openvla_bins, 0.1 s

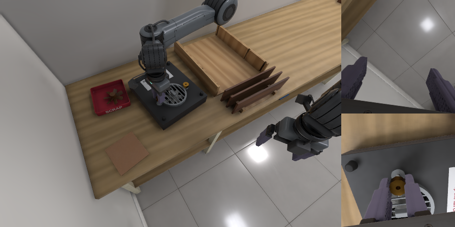R -49 -67 664, 1 52 86, -63 -66 40, 24. L 321 104 479, 1 52 85, 90 36 -23, 94. Base. Camera 628, -1 -52 -85

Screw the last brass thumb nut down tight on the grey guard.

128 130 132 128 128 128 0 128 128 128 128 128 128 255 128 128 128
